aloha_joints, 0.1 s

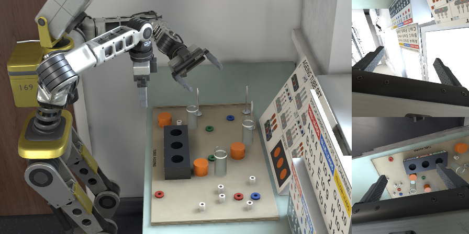R joints -15 130 43 116 -46 91 -133, 324 -242 305, 0 0 -100, 0 100 0, 110. L joints 86 17 -79 99 37 -31 29, 511 -161 308, 53 -83 -17, 81 44 37, 110. Torso joints 415. Base. Camera 408 -1763 1214, 0 84 -55, 100 -3 -3
[1.500, 0.294, -1.374, 1.730, 0.643, -0.547, 0.498, 1.00, -0.269, 2.262, 0.755, 2.031, -0.808, 1.581, -2.317, 1.00, 0.415, 0.000, 0.000, 0.000]

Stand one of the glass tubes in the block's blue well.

[1.540, 0.292, -1.390, 1.723, 0.864, -0.795, 0.704, 1.00, -0.271, 2.259, 0.753, 2.037, -0.813, 1.575, -2.314, 1.00, 0.417, 0.000, 0.000, 0.000]
